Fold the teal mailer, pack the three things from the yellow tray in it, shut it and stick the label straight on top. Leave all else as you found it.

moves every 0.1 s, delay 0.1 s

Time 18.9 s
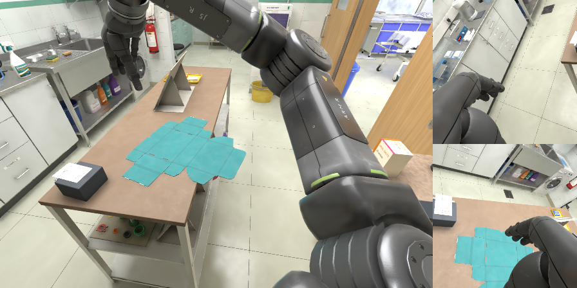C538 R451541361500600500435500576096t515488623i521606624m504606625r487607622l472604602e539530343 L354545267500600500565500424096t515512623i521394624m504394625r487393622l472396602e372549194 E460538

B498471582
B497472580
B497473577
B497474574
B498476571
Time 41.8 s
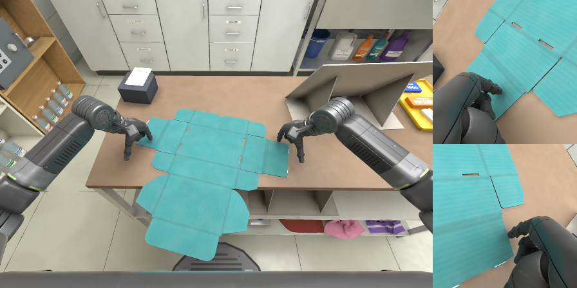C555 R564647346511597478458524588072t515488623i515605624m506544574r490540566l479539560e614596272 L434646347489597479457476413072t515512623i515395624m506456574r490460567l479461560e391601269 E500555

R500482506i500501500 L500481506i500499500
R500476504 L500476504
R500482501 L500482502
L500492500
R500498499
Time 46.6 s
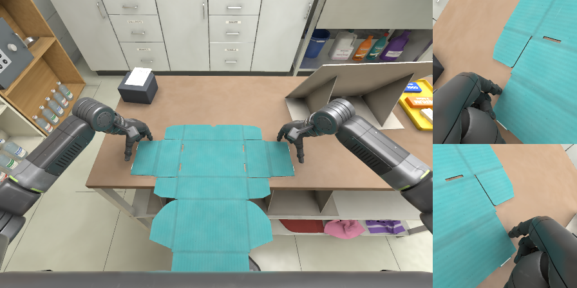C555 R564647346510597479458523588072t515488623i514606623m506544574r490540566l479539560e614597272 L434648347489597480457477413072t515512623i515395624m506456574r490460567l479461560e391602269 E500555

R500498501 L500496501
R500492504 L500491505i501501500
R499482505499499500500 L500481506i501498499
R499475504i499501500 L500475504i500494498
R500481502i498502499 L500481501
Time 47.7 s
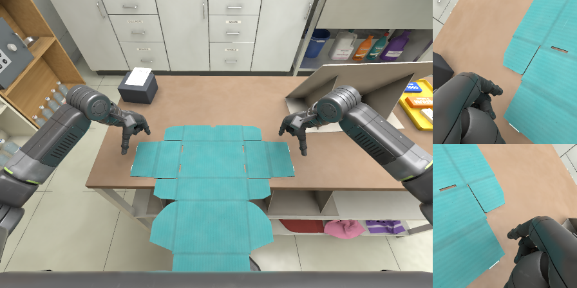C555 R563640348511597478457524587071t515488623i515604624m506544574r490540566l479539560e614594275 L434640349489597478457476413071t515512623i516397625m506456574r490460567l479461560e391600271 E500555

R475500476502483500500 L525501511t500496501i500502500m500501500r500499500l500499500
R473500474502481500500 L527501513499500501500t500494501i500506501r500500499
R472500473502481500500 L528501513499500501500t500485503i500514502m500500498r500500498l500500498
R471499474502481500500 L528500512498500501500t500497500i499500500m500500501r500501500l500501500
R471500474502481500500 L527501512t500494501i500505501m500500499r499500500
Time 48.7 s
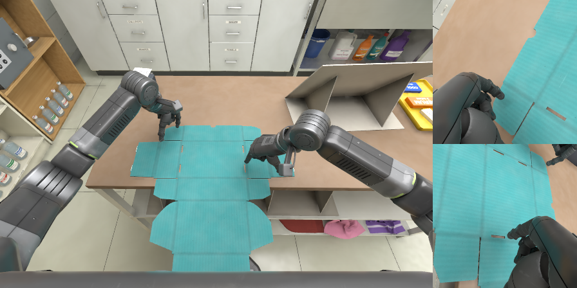C555 R536641324519598495413519545071t515488623i515604624m506544574r490540566l479539560e612598274 L461642362487595473459470414055t515501625i515406626m506457574r490460566l479461559e412602290 E500555

R469499474501482501500 L527501512499500500500t500496500i500503499
R469500474501481501500 L527501512499500501500t500496497i500506494
R471501472501482501500 L527502512499500501500t500494495i500506493
R475503468501485502500 L526502512499500501500t500495493i500505492
R484508471501490501500 L527503511t499496494i499504493
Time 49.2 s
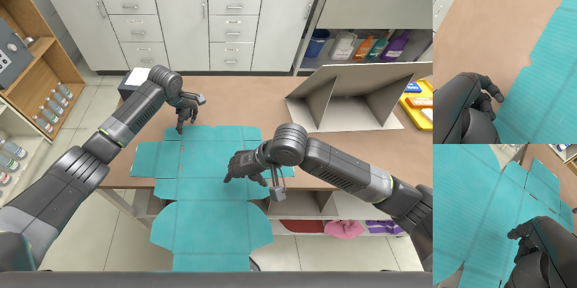C555 R520641311518598504402517514071t515488623i515604624m506544574r490540566l479539560e606602277 L475643368486594470459467415043t516493621i515415619m506457574r490460566l479461559e426600298 E500555

R494516481 L528503511499500500500t500495491i500504493
R500520492500498500500 L524509509t500494496i500502500r500500499
R501519498 L513517504t500488497i501510498m500500498r500500498l500499498
R500513500 L503518500t500498498i500501499m500499500r499500500l500499500
R499506499 L499510499t500495499i501506497m500500499r500500499l500499499
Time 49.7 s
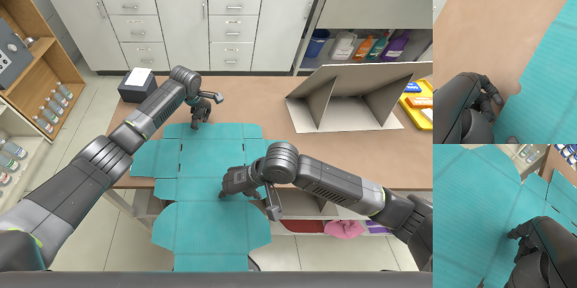C555 R517650304516599506402516507071t515488623i515604624m506544574r490540566l479539560e604605273 L485649373485594469459465416027t515483613i516424613m506457573r490460565l478461558e439597303 E500555

Ri500503499 L498502496t501490498i502509497m500500497r500500497l501499498
R500502499500501499500 L499500489t501488498i502512496
Ri501504499 L499500483t500507498i499492500m500500502r500500502l500500501
R500502500 L500500480t500513498i498488500r500500502l500501503
R500495502 L499500484500500500500t500516499i498487500r500500502
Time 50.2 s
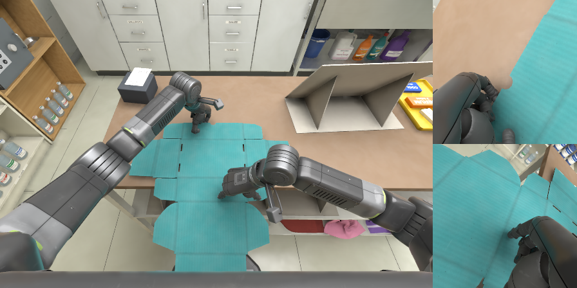C555 R517650304515599506401515508072t515488623i515605624m506544574r490540566l479539560e605606272 L485651368485594469459466415023t515479610i516426610m506457573r490460564l479460558e437600300 E500555

R500483504i500503499 L498499492t500506500i499496500r500500501
R501477512 Lt500499500
R502479522i500501500 Li500502500
R502486533i500499500 Lt500498500i500502500
R501491542
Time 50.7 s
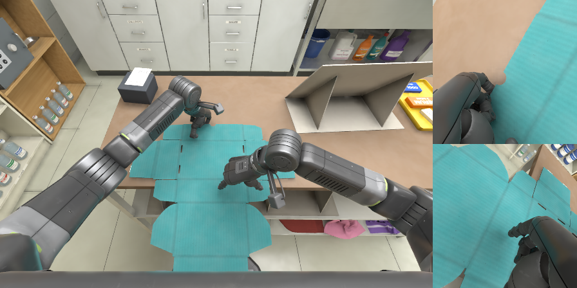C555 R518642311516598506402516508073t515488623i516607623m506544574r490540566l479539560e604603277 L485651365485594469459466415035t515487609i515418610m506456574r490460566l479461560e435602298 E500555

R501501540 Li500502500
R501514531
R500521517 Li500502500
R500520506
R499514500
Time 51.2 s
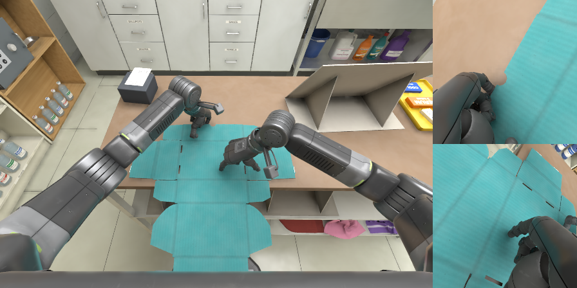C555 R519647326516599505402516508072t515488623i516606623m506544574r490540566l479539560e599602283 L485651365485594469459466415034t515487609i515419611m506456574r490460566l479461560e435602297 E500555

Ri499500500 Li500502499
hold
Ri499501500
hold
Ri499502499
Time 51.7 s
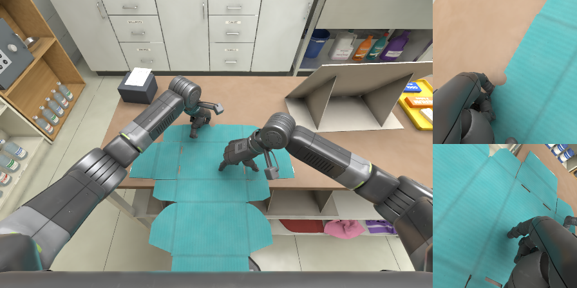C555 R518648327513599506401512508071t515488623i516604624m506544574r490540566l479539560e599603282 L485651366485594469459465415034t515487609i515419610m506456574r490460566l479461560e435602298 E500555

L500496499
R501507499 L500488495
R501507499 L499478491
Ri500503499 L499474486i501504499e488497500
L499475483
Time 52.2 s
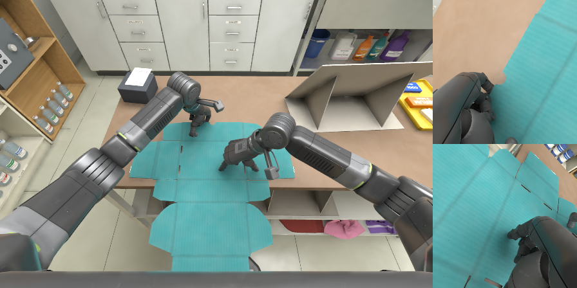C555 R518648327512599506401512507071t515488623i515604624m506544574r490540566l479539560e599603282 L485645363485594469460466415036t515487609i515416611m506456574r490460566l479461560e433602298 E500555

Ri499504498 L500480478i501508499
L500483474i502510498m500500501
L500488471i502513497
L500492469i503516497
Ri499504498 L500498469i503516496m500498502
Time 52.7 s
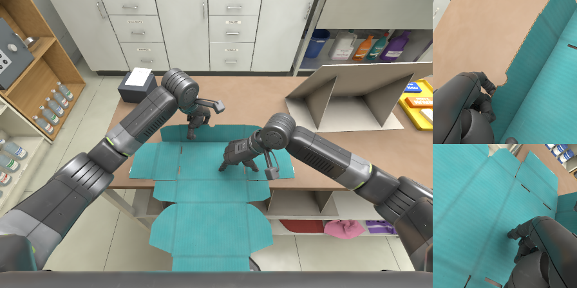C555 R518649327512599506401512507071t515488623i515604624m506544574r490540566l479539560e599603282 L485637353485594470460466415035t515487609i515416611m506457574r490460566l479461560e427603296 E500555

L499502470i502511497
L499508472m500500499
L499512474i501505499
L499509483i501504500
Li501504500
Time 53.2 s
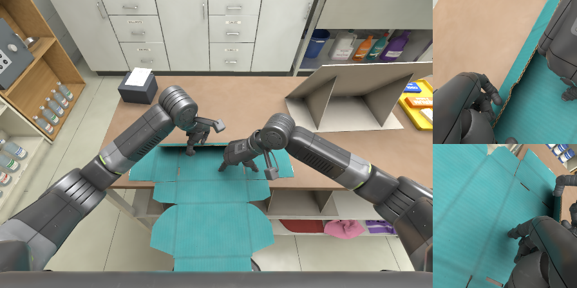C555 R518649327513599506401512507072t515488623i516606624m506544574r490540566l479539560e599603282 L485639339485594470459466415031t515487609i516424609m506456574r490460566l479461560e423608289 E500555

Ri498503499 Li500501501
Li500500501
Li500499501
R501507500
Li500498501
Ri498501499 Li500497501
L499503499i499496501
Li499495502
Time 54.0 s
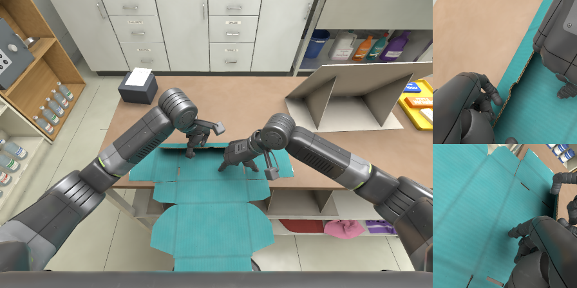C555 R518649327513599506401513507072t515488623i515606623m506544574r490540566l479539560e599603283 L485639339485594470459467415032t515487609i516424609m506456574r490460566l479461560e422609288 E500555

Li499495502
Ri499502499 Li499494502
hold
Ri499501499
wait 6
Li500497501
hold
hold
hold
Ri500501499
Ri500502499 Li500496501
hold
Ri499503498
hold
Ri499504498
hold
Ri499505498
Ri499505497
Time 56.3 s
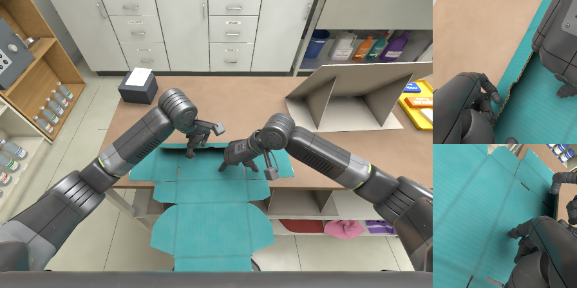C555 R518649327513599506401513507072t515488623i515606623m506544574r490540566l479539560e599603283 L485639339486594470459467415034t515487609i515420610m506456574r490460566l479461560e422609288 E500555

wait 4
Li500498501
hold
hold
Li500499501
Ri499505497
hold
hold
Ri499505497
Ri499505497
Li500499501
hold
Li500500501
hold
Ri499506497 L496496502499499501500t500503504i500496506
L492485506499497501500
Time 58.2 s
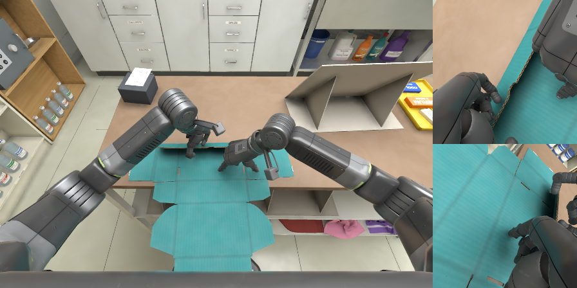C555 R518649327513599506401513507073t515488623i515607623m506544574r490540566l479539560e599603283 L485639339485594470459467415034t515487609i515419611m506456574r490460566l479461560e422609288 E500555

L486472510501496498500t500504507i500493509
L480462512503495493500t500503505i500496506
R501501500498499498500 L475466508503494489500t500503505i501496507
R502491501495495501500 L470480500503492485500t500503506
R503486506494491503500i500504498 L467495489502490482500t500503505i500499503
